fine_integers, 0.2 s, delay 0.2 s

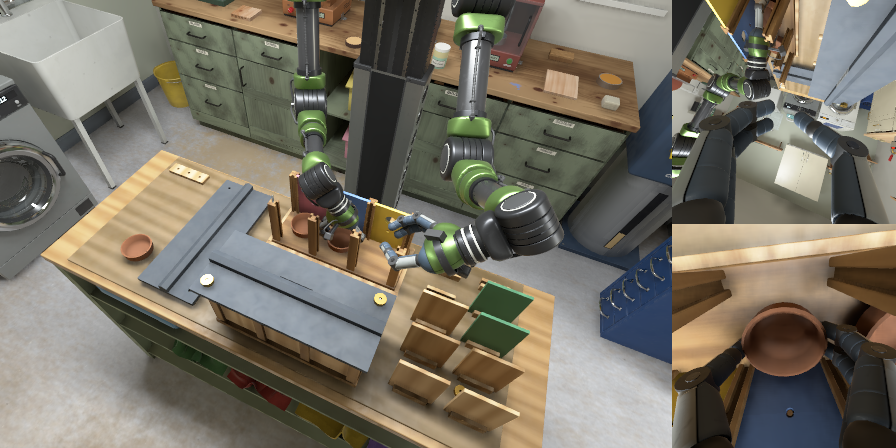R 452 69 53, -8 -1 -100, -1 -100 1, 72, tips 0 -44 145, 12 45 147, -12 45 147. L 634 236 378, -29 -76 -58, 95 -18 -25, 21, tips 0 20 146, 12 -18 146, -12 -19 146. Base. Camera 1062 286 936, -58 -23 -78, -41 91 4
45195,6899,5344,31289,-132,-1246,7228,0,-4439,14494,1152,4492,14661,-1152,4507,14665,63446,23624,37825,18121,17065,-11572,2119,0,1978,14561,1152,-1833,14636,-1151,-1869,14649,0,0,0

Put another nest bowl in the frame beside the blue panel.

45201,7012,5442,31293,-138,-1245,5742,0,-3103,14358,1151,3326,14582,-1151,3335,14584,63458,23640,37812,18120,17066,-11574,2132,0,1971,14565,1151,-1866,14647,-1152,-1852,14662,-2,2,0
